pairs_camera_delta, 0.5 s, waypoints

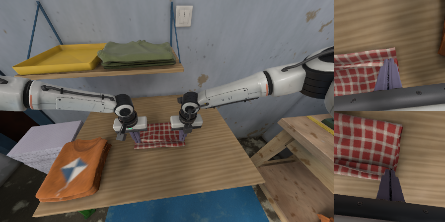R 79 140 582, -2 65 76, 99 -7 8, 2. L -149 150 572, -1 65 76, -99 7 -7, 1. Base. Head -6 43. Camera 1379, 0 -73 -68

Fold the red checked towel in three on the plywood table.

R: position x=+5 y=+4 z=-14 rotation rx=-0.1 ry=+0.6 rz=+0.3 grip=-2 | L: position x=+0 y=+6 z=-16 rotation rx=+0.0 ry=-0.4 rz=+0.0 grip=-1 | base forward=+0 left=+0 turn_left=+0.0
